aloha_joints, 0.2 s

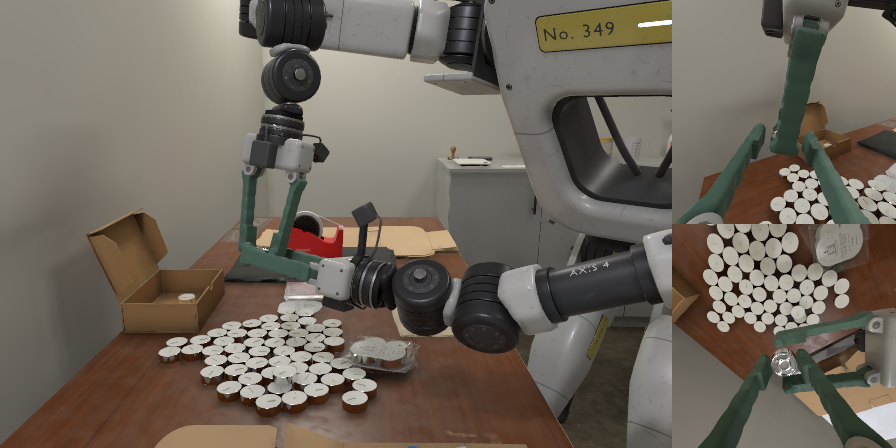R joints 129 45 -107 116 -74 -10 140, 558 -296 228, 24 0 -97, -32 94 -8, 36. L joints 78 0 -99 69 25 8 -136, 558 -289 216, 32 -94 8, -92 -33 -23, 54. Torso joints 463. Camera 972 341 439, -64 -73 -23, -75 66 -1
[1.358, 0.005, -1.736, 1.212, 0.436, 0.132, -2.373, 0.43, 2.243, 0.785, -1.873, 2.022, -1.284, -0.172, 2.447, 0.29, 0.463]

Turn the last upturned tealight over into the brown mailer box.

[1.358, 0.003, -1.736, 1.210, 0.437, 0.134, -2.373, 0.24, 2.243, 0.785, -1.873, 2.022, -1.284, -0.172, 2.447, 0.25, 0.463]
